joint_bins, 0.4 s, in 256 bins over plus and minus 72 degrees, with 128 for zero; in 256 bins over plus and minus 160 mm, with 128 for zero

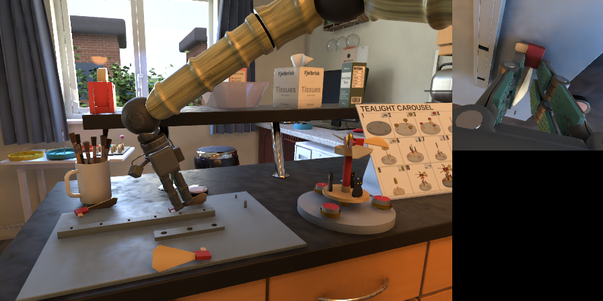R joints 110 16 41 74 114 76 -27, 871 -190 38, -12 -35 -93, 94 -34 0, 19. Torso joints 711. Base. Camera 293 206 311, 70 -68 -21, -69 -72 0

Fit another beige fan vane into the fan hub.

133 132 130 137 125 121 127 1 128 128 128 128
